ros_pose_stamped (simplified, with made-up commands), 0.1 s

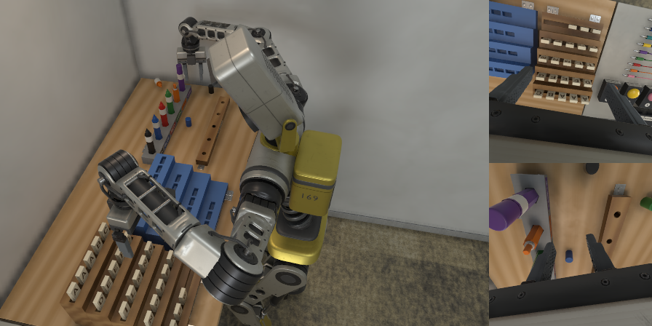R 484 -505 146, -4 10 -99, -95 -31 0, 48. L 290 342 361, 0 0 -100, 0 100 0, 110. Base. Camera -73 776 1159, 17 -65 -74, -97 -26 0
right_pose: {position: {x: 0.4841, y: -0.5054, z: 0.1461}, orientation: {x: -0.809, y: 0.585, z: 0.046, w: 0.031}}
right_gripper: {position: 0.0477}
left_pose: {position: {x: 0.2900, y: 0.3418, z: 0.3610}, orientation: {x: 0.000, y: 1.000, z: 0.000, w: 0.000}}
left_gripper: {position: 0.1100}
base: {forward: 0.0000, left: 0.0000, turn_left: 0.000}

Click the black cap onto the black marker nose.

right_pose: {position: {x: 0.4682, y: -0.5246, z: 0.1350}, orientation: {x: -0.923, y: 0.380, z: 0.063, w: 0.024}}
left_pose: {position: {x: 0.2902, y: 0.3420, z: 0.3609}, orientation: {x: 0.000, y: 1.000, z: 0.000, w: 0.000}}
base: {forward: -0.0001, left: 0.0000, turn_left: 0.000}
